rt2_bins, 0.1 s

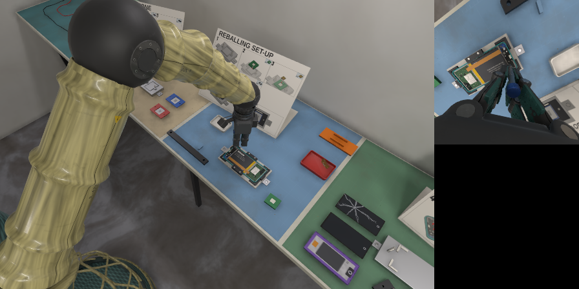R 766 -370 84, 0 0 -100, 89 45 0, 8. Base. Camera 218 -550 856, 52 26 -81, 44 -90 -1

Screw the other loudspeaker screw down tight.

0 127 128 128 127 128 114 240 128 128 128
